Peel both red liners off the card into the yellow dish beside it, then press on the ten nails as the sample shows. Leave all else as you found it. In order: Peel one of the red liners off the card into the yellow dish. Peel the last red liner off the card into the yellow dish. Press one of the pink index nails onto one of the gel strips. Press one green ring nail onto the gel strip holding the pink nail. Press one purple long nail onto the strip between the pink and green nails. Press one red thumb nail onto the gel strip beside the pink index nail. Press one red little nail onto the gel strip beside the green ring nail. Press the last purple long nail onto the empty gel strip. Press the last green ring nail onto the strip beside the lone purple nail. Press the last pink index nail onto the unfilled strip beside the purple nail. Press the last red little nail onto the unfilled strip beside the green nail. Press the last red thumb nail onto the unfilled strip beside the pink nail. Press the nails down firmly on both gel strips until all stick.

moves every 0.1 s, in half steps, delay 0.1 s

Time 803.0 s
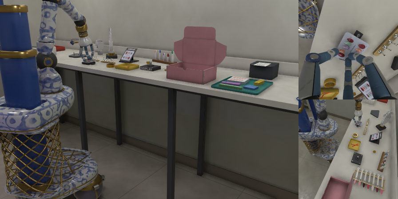C518 R395577732512598516560480577019t500465647i508504647m493504647e369482650

R500502500
hold
R500502500
R500502500
R501502503
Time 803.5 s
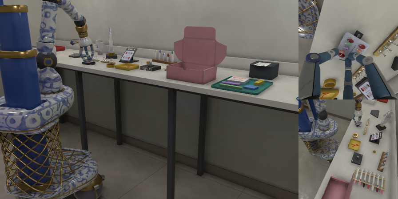C518 R395578732512598516560480577019t500465647i508504647m493504647e369483650

hold
R501500503
R502498501
R502500501
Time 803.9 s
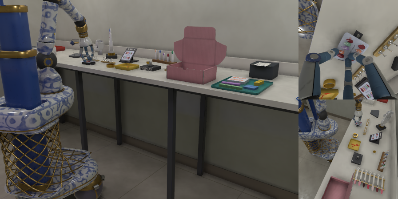C518 R395578732512598516560480577019t500464647i508504647m493504647e370483650

R501500503
R501500503t500500499
Rt500501499
R502500501t500503499
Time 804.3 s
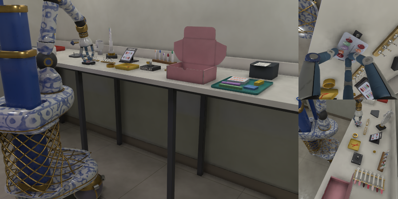C518 R395578733512598516560480577019t500464646i508504647m493504647e370483650

Rt500502500
Rt500500501
R499500502
hold
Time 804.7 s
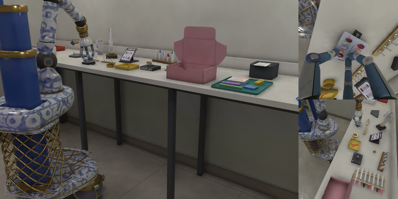C518 R395578733512598516560480577019t500465647i508504647m493504647e370483651

R500500500t500499500
Rt500499499
hold
hold
hold
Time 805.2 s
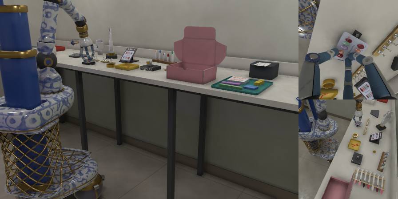C518 R395578733512598516560480577019t500464646i508504647m493504647e370483651

R499500497t500500501
R500500496
hold
R503500499
R503500499t500501500
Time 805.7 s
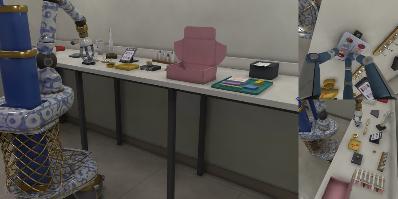C518 R395578733511598516560480577019t500464647i508504647m493504647e370483650

R503500499
R502500501t500501499
R503500504
Rt500499500
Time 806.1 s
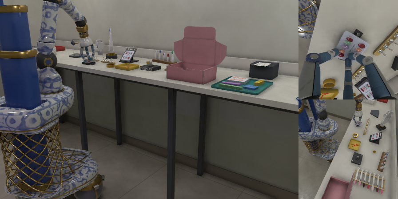C518 R396578733512598516560480577018t500466646i508504647m493504647e370483650

R501500503
hold
R501500503
hold
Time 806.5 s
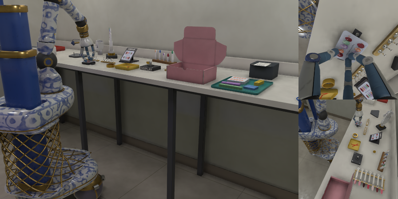C518 R396578733512598516560480577019t500465646i508504647m493504647e371483651

hold
hold
Rt500501500
hold
hold
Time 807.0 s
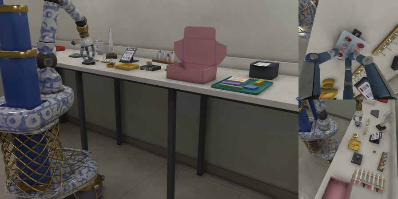C518 R396578733512598516560480577019t500465646i508504647m493504647e371483651

hold
R499500502
hold
R501498503t500499500
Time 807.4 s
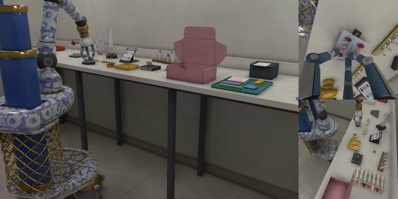C518 R396578733512598516560480577019t500465646i508504647m493504647e371483651

hold
R501500503
Rt500499500
hold
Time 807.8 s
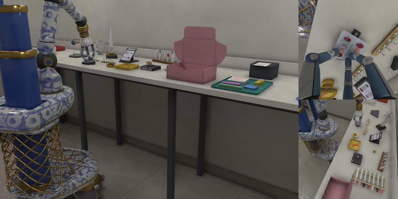C518 R396578734511598516560480577019t500464646i508504647m493504647e372483651

hold
Rt500501500
hold
hold
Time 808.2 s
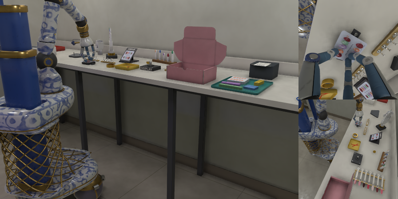C518 R396578734512598516560480577019t500465646i508504647m493504647e372483651

Rt500501500
Rt500500501
Rt500499500
hold
hold
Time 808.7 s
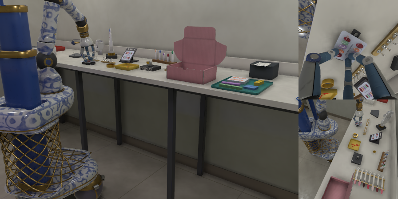C518 R396578734512598516560480577019t500464646i508504647m493504647e372483651

hold
hold
R498500499
R499498497
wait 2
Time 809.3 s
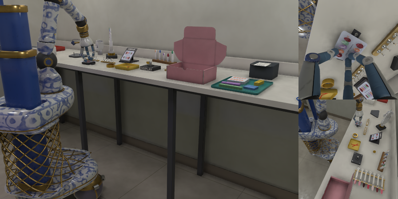C518 R396578734512598516560480577019t500464646i508504647m493504647e371483651

hold
R498498499
hold
R500496500
R501496503
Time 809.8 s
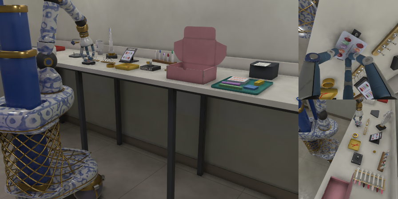C518 R396577734512598516560480577019t500464646i508504647m493504647e371483651

R501494503
hold
hold
hold
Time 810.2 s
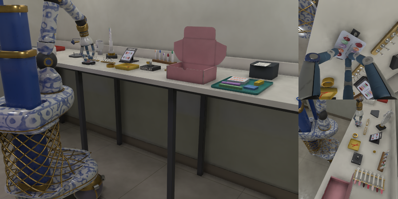C518 R396577734512598516560480577019t500464646i508504647m493504647e371483651

R505498507
R509498514
R507504513
R504506509
R503506504
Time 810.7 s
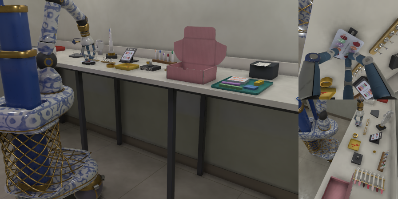C518 R397577736511598516560480577019t500464646i508504647m493504647e374484653

R500504500
R500506500t500501501
Rt500501501
R502506501
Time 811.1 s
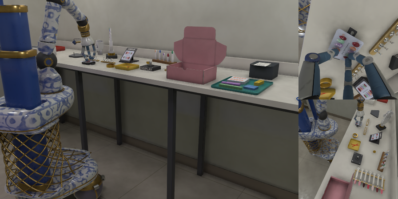C518 R397577736511598516560480577019t500465646i508504647m493504647e374484653

hold
hold
Rt500499501
hold
Rt500498501
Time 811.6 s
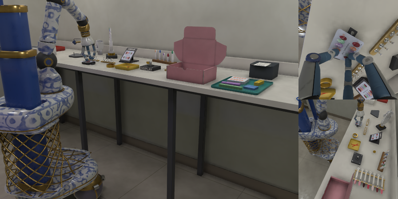C518 R397577736511598516560481578019t500465647i508504647m493504647e374484653

hold
Rt500497500
hold
Rt500497500
R500506500
Rt500498501
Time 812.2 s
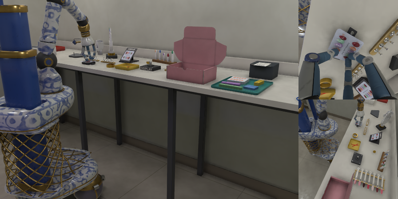C518 R397578736511598516560481578019t500465646i508504647m493504647e374484653

Rt500499502
hold
R502508501t500499503
hold
hold
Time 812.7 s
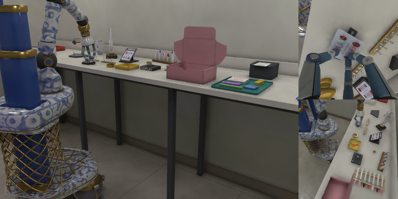C518 R397577736511598515560481578018t500466647i508504647m493504647e374484653

R501512503t500497501
Rt500496500
Rt500495499
Rt500494499
Rt500494499
